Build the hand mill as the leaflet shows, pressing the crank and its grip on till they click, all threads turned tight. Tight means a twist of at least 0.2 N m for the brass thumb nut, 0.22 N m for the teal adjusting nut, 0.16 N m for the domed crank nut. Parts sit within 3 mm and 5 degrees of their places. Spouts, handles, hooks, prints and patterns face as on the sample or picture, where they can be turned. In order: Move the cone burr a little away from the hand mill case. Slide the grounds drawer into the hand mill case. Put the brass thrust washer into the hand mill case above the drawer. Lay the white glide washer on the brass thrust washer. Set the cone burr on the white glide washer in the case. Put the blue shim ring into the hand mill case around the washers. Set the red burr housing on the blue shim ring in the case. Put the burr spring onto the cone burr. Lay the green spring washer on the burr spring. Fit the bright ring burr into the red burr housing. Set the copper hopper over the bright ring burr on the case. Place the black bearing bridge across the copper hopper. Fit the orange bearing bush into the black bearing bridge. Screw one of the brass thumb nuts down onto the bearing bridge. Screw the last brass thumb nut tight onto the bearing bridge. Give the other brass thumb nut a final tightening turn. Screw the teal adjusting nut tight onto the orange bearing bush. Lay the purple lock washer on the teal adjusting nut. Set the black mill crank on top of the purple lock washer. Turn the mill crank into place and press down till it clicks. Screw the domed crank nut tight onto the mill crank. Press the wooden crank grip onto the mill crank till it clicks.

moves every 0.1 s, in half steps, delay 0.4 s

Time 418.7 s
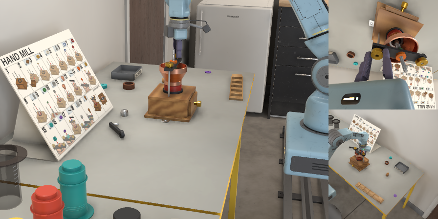C520 R512588629500600500516500401025e584502619

R493500510502610501500
R494500513503610499500e489502486
R499500513501610498500
R501500513500610500500
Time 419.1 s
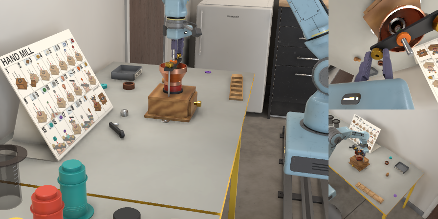C520 R509588630500600500438500422025e581502614

R503500512500610500500
R506500511500610500500
R507500510500610500500
R509500508500612500500
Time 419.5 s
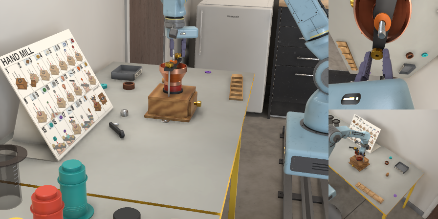C520 R508589632500600500400500493025e578503610

R510500507500610500500
R512500503500612500500
R511500500500610500500e499498478
R512500499500610500500e499498478
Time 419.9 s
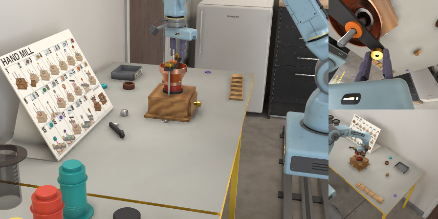C520 R509589635500600500428500569025e576503605

R510500498500598500500e499500478
R506498496500578500500
R503498497500548500500
R501498498500520500500
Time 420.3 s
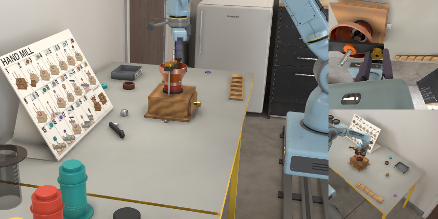C520 R511589635500600500503500600025e575502600

hold
hold
R500498500500500500511
hold
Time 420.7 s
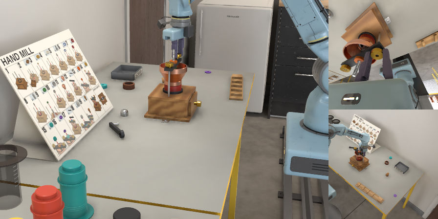C520 R513589635500600500557500582025e575503596

R498500499
hold
R499500502500492500500
R498502505500466500500
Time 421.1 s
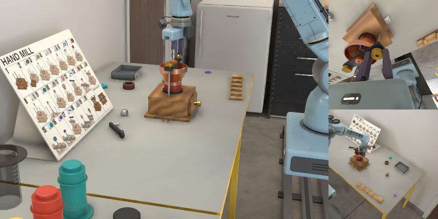C520 R513589635500600500559500581028e575502596

R496502509500438500500
R492502508500412500500
R487500505500396500500
R484500502500390500500
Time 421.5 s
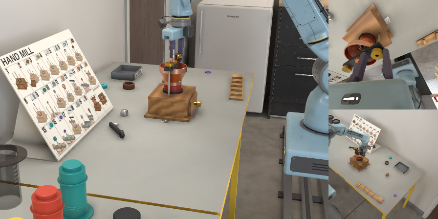C520 R513589635500600500557500582037e575502596

R484500497500390500500
R486500492500390500500
R487500490501390498500
R490500489501388498500
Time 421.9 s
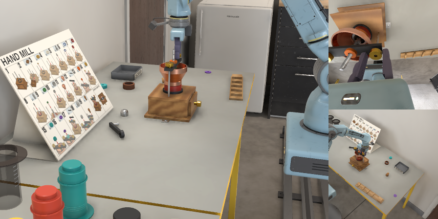C520 R511589636500600500500500600037e575503601

R492502488498390499500e508500527
R496500485498390499500e510500526
R498500484500390500500
R501500483500390500500
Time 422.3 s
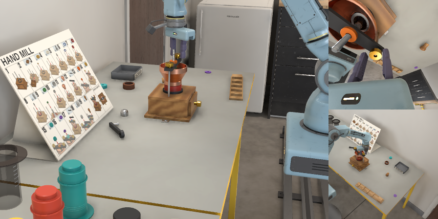C520 R508589635500600500426500567037e576503606

R505500485500390500500
R508500486500390500500
R510500487500390500500
R513500490500388500500
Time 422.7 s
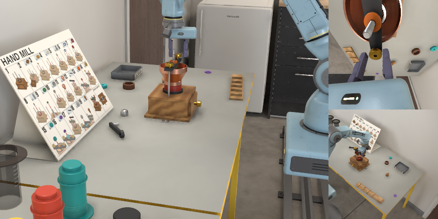C520 R507589632500600500400500490037e578504610

R516500494500390500500
R517498496500388500500
R515500500500388500500e520500529
R514500504498394499500
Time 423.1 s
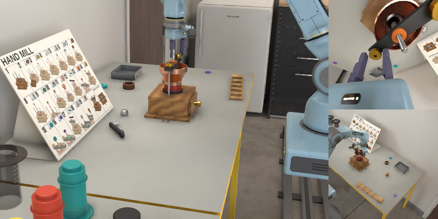C520 R509589629500600500440500420037e580503614

R515500506498396499500
R514500508500394500500
R512500512499394502500
R509500515499394502500
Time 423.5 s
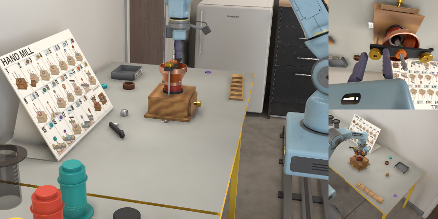C520 R512589628500600500520500402037e585502619

R505500513500398500500
R500500511500410500500
R493500510500426500483
R493502506500458500500
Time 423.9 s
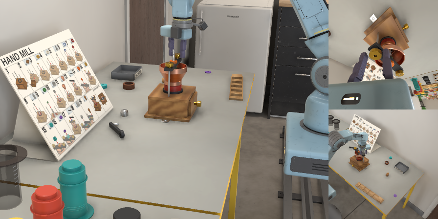C520 R515588630500600500584500445037e588503624

R497500501500486500500
hold
R500500500
hold
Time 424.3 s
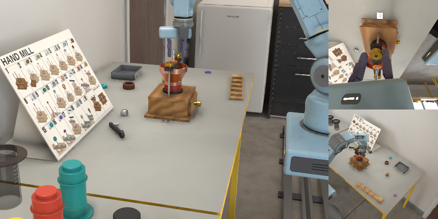C520 R515588633500600500600500510033e589505630

R500500500500504500490
R499500497500526500500
R501500494500552500500e497496492
R500500491500578500500
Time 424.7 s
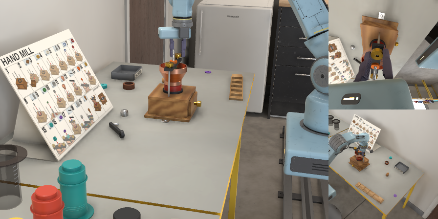C520 R514588633500600500599500516026e589505630

R496500489500596500500
R493500490500602500500
R492500492500606500500
R490500493500606500500
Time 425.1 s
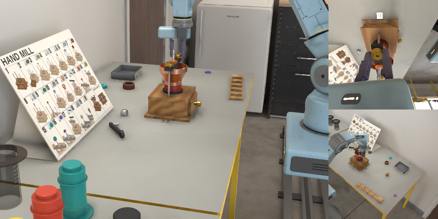C520 R514589632500600500599500489026e589505629

R489500495501606498500
R488500497501606498500
R487500499500608500500
R488500503500612500500
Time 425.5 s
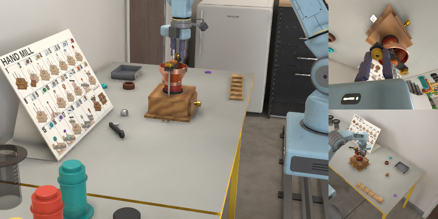C520 R513589630500600500563500422026e587503623

R489500506500610500500e485502485
R490500509500610500500e486504487
R492500509500612500500e486504483
R493500510501610498500e487502481
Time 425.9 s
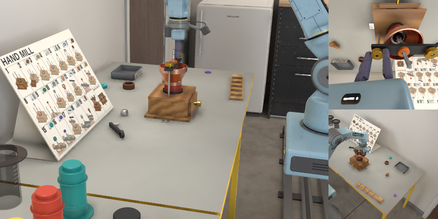C520 R511589629500600500487500401026e583502617

R495500511501610498500
R499500513501610498500
R501500513501612498500
R503500512501610498500
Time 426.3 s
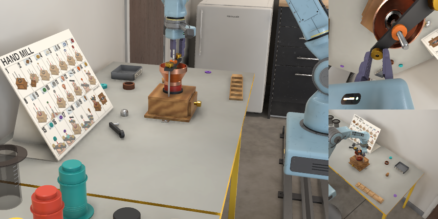C520 R509589630500600500418500443026e580503613

R506500511501612498500
R509500510501610498500
R509500508500610500500
R513500506500610500500e499498482
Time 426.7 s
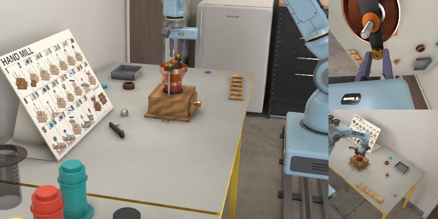C520 R508589633500600500403500522026e578503609

R514500504500610500500
R513500501500612500500
R513500499500610500500
R511500496500598500500
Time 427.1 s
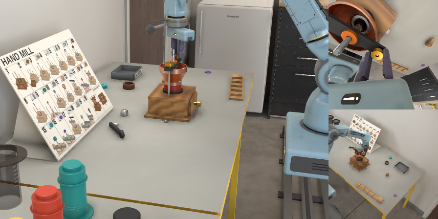C520 R510589635500600500450500587026e576503604

R509500495500580500500
R506500496500552500500
R503500497500522500500
hold
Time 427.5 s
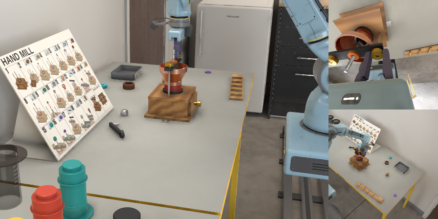C520 R512589635500600500530500595026e575503599

hold
R500500500500498500511
hold
hold
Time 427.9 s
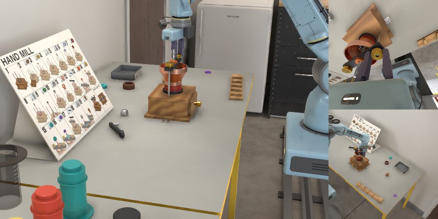C520 R513589635500600500559500581026e575503595

R501500498500500500500
R500500500500494500500
R498500505500470500500
R495500511500440500500
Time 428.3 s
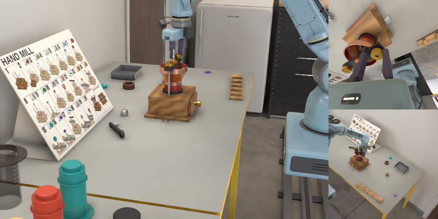C520 R513589635500600500559500581037e575503595

R491500511500414500500
R487500505500398500500
R485500500500390500500e503502534
R484500497500388500500e503504534
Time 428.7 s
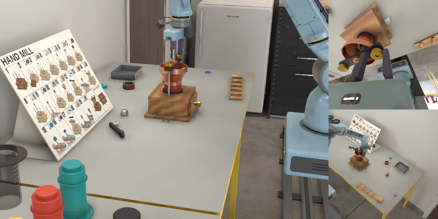C520 R513589635500600500546500589037e575503596

R485500495500388500500
R487502490501388498500
R490500487501388498500
R491500485498390499500
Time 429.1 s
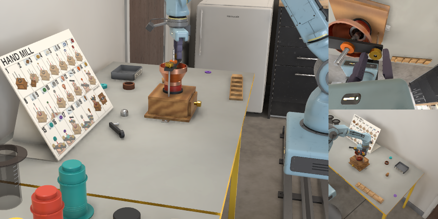C520 R510589636500600500472500596037e575503602

R494500484498390499500
R497500486500390500500
R503500484500388500500
R505500485500388500500
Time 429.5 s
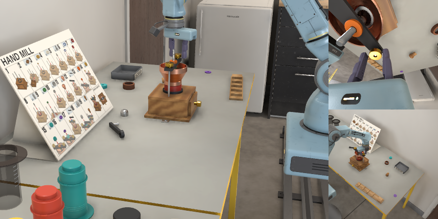C520 R508589634500600500410500543037e576504607

R506500485500390500500
R510500487500388500500e517496525
R513500490500390500500
R516500494500390500500
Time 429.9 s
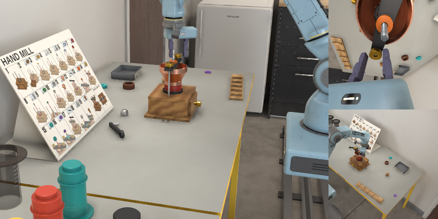C520 R507589631500600500407500462037e578503611

R515500496500388500500
R516500498498390499500
R515500505498392499500
R515500506500394500500
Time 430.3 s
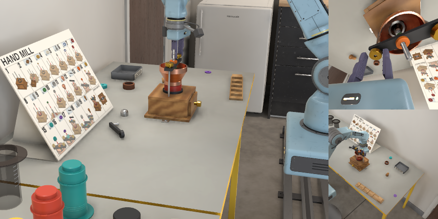C520 R510589628500600500466500406037e581503616

R514500508499394502500
R511500509499396502500
R510500513500394500500e515508535
R505500513500396500500
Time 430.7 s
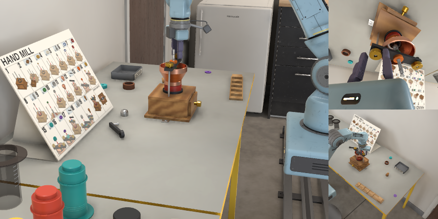C520 R513589629500600500546500411037e585502620

R501500513500408500500
R493500510500426500483
R493500506498454499500
R497500503498482499500
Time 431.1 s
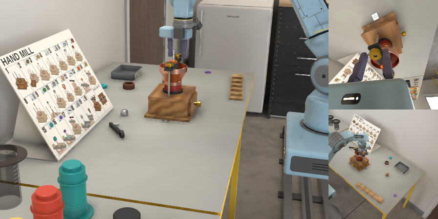C520 R515589631500600500595500470037e589503626

hold
hold
hold
R500500500500502500500
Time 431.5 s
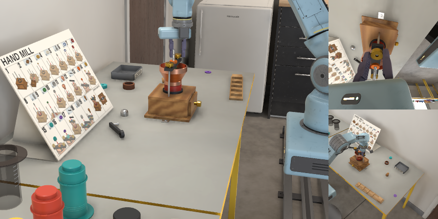C520 R515589633500600500599500516026e589505631

R501500498500524500490
R500500496500550500500
R499500493502576501500
R498500490502596501500
R493500490500604500500
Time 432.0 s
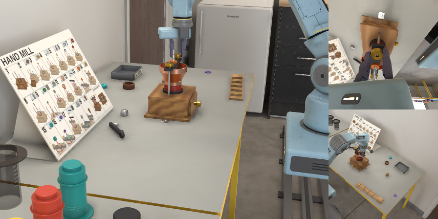C520 R514589633500600500599500514026e589505632

R492500492500606500500
R490500493501606498500e488498477
R489500495501606498500
R488500497500606500500
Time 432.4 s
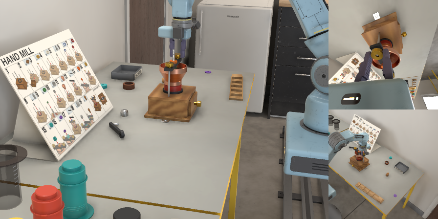C520 R514589631500600500589500455026e588504627

R487500499500610500500
R488502503501612498500
R489502506501610498500
R490502509501610498500
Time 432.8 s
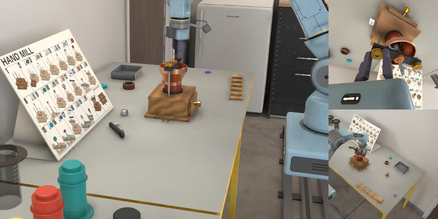C520 R512589629500600500531500405026e585503621

R492502509503610499500
R493502512503612499500
R494502513500610500500e488502488
R498502514500610500500e490502489
